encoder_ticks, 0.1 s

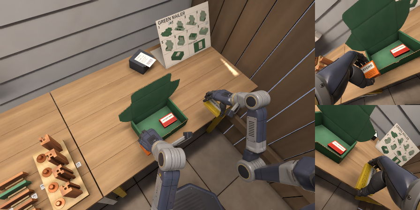R joints -15 24 21 110 4 -97 -20, 494 -181 152, 1 0 -100, 97 25 1, 92, tips 15 -6 124, 21 101 126, 4 100 125, -13 99 122, -28 98 105. L joints 42 22 -58 124 2 -99 39, 441 162 156, 6 -11 -99, -97 -25 -2, 50, tips 15 -16 125, 21 -81 126, 4 -81 126, -13 -80 122, -27 -78 109. Torso joints 622. Base. Camera 228 298 896, 44 -26 -86, -40 -91 7
1874,2326,2291,3300,2095,940,1821,92,15,-6,124,21,101,126,4,100,125,-13,99,122,-28,98,105,2524,2294,1384,3459,2073,916,2486,50,15,-16,125,21,-81,126,4,-81,126,-13,-80,122,-27,-78,109,622,0,0,2048

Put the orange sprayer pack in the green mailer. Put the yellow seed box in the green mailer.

1870,2319,2293,3306,2092,937,1835,77,15,7,126,21,94,127,4,98,125,-13,96,123,-28,98,105,2441,2305,1357,3419,2035,937,2571,35,15,-30,123,21,-74,125,4,-77,125,-12,-77,122,-27,-77,109,622,0,0,2048
